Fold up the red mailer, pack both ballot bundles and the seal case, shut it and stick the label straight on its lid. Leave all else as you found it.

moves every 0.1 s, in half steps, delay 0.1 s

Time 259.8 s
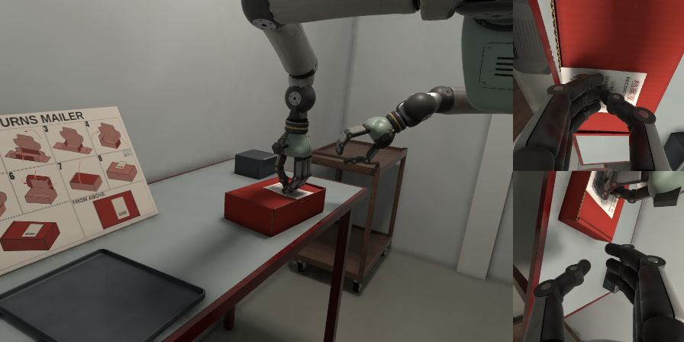C516 R566559520422562508438421506021t500480645i523518646m500518647r477517646e699516530 L527580497497600503424496565000t500509644i523498646m500494647r477498646e504475434

Lt500498499
hold
hold
L488490510498500497500m500503499
L471478526494500494500
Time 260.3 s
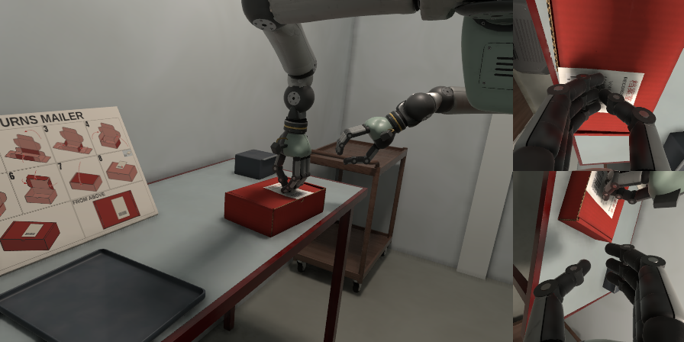C516 R566559520422562508438421506021t500480645i523518646m500518647r477517646e699516530 L526580498498600502424497565000t500509644i523498646m500494647r477498646e504475435

L450480544491500489500t500498499e528482544
L436492556487500484500t500497500e554478568
L440496554489500486500e566494572
L452494543491500489500e571512566
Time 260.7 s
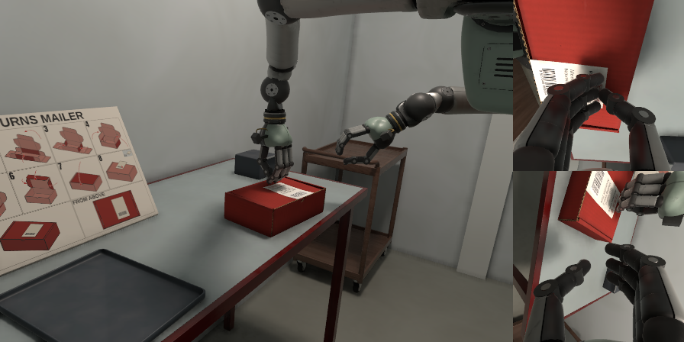C516 R566559520422562508438421506021t500480645i523518646m500518647r477517646e699517530 L515576508507600494424509565000t500509644i523498646m500494647r477498646e511472443

L472496523m500503499e549514542
Lt500498499
hold
hold
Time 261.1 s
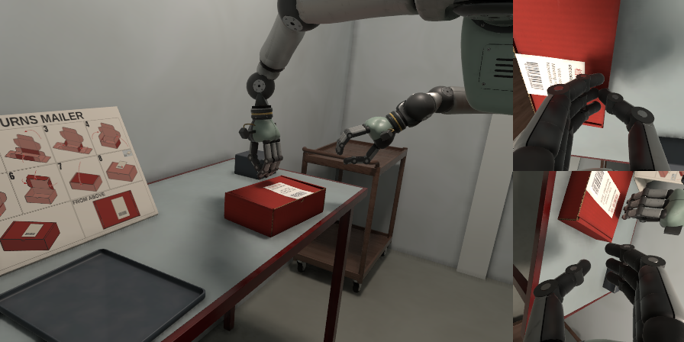C516 R566559520422562508438421506021t500480645i523518646m500518647r477517646e699517530 L510575512510599491425514564000t500508644i523498646m500494647r477498646e521473453

hold
hold
Lt500501500i500497501m500501500r500497501
Lt500517505i500476506m500489503r500476506
